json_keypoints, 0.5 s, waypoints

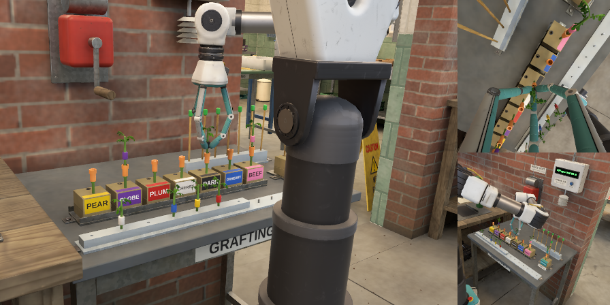R 480 -76 132, 0 0 -100, -99 -12 -1, 5, tips 0 -8 198, 9 6 198, -8 5 198. Camera -446 414 401, 83 -49 -27, -50 -86 5
{"arm": {"points": [479.9, -76.2, 251.7, 493.0, -74.3, 131.8, 467.8, -77.3, 131.6], "thumb": [0.0, -8.1, 197.6], "index": [8.6, 5.7, 198.3], "middle": [-7.6, 4.6, 198.3]}}

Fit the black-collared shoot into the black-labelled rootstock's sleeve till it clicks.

{"arm": {"points": [479.1, -76.1, 253.4, 499.9, -73.7, 133.5, 458.9, -78.5, 133.4], "thumb": [0.0, 9.5, 190.7], "index": [-17.3, -9.0, 186.0], "middle": [18.1, -10.5, 185.7]}}
